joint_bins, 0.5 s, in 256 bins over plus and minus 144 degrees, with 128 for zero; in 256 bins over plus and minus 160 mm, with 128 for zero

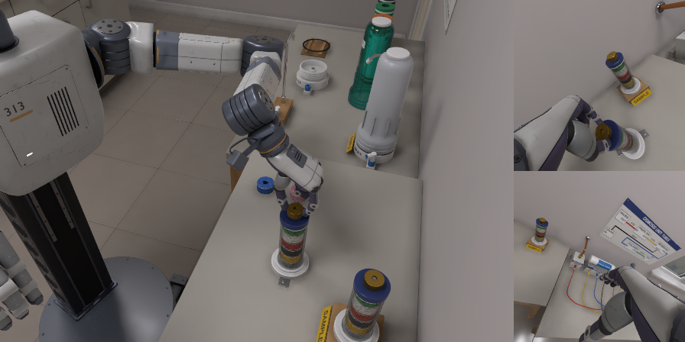R joints 119 61 -76 114 89 -98 53, 472 -258 416, 0 0 -100, 100 0 0, 96, tips 15 -12 123, 21 106 124, 4 106 125, -13 107 122, -28 104 102. L joints 79 43 -71 108 50 -93 73, 592 189 188, 0 0 -100, -97 -26 0, 15, tips 15 -24 124, 16 -64 125, 6 -45 62, -10 -43 56, -22 -42 51. Torso joints 675. Base. Camera 843 -304 800, -42 60 -68, 81 58 1

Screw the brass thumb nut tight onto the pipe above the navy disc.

128 128 128 128 128 128 128 255 128 128 128 128 128 128 128 128 128 128 128 128 128 128 128 127 134 130 124 146 147 89 2 129 124 127 128 131 127 128 128 128 128 128 128 128 128 128 125 128 128 128
